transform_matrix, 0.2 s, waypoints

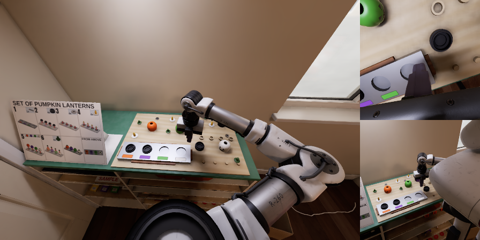R 618 -88 972, 0 -1 -100, -33 -94 1, 0. Base. Camera 253 -8 1449, 73 -7 -68, -9 -100 0
matrix: 0.942 -0.335 0.000 0.618 -0.335 -0.942 -0.010 -0.088 0.004 0.009 -1.000 0.972; gripper: 0.000
base: 0.000 0.000 0.000

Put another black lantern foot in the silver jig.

matrix: 0.944 -0.331 0.006 0.620 -0.331 -0.944 -0.008 -0.105 0.009 0.005 -1.000 0.971; gripper: 0.040
